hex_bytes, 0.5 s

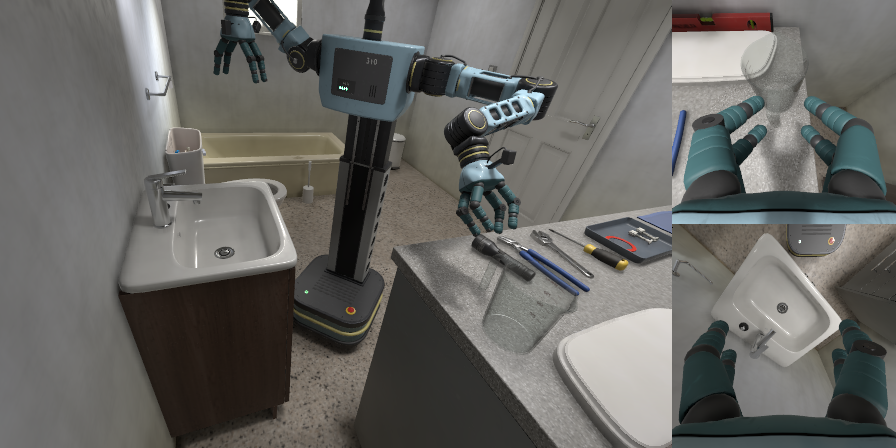R -251 148 955, 0 100 0, 91 0 -42, 112, tips 19 -66 131, 19 66 131, -19 66 131, -19 -66 131. L 350 309 527, 23 66 -72, -95 0 -31, 40, tips 19 29 131, 19 -28 131, -19 -28 131, -19 28 131. Camera 695, 6 54 84, 99 -11 0

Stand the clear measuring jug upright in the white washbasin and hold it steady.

8008057FF8008008000008008008008008008008008008008008008006CD790A557F17F180FA4F8008238078007B88088007B8808800848808
